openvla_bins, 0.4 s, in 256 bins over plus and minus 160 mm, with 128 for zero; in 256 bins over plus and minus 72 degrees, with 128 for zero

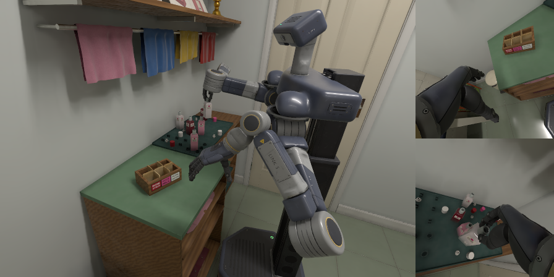R 1 -263 1392, -5 89 46, -63 -38 67, 14, tips 14 31 124, 24 60 126, 5 61 125, -10 42 56, -22 42 51. L 12 123 677, -4 89 45, 98 12 -15, 96, tips 15 12 123, 21 -106 124, 4 -106 125, -13 -107 122, -28 -104 102. Base. Camera 678, 4 -89 -45

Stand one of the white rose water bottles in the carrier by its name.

114 153 118 128 129 128 1 128 128 128 128 128 128 128 128 128 128 128 128 128 128 128 128 128 128 128 128 128 255 128 128 128 128 128 128 128 128 128 128 128 128 128 128 128 128 128 128
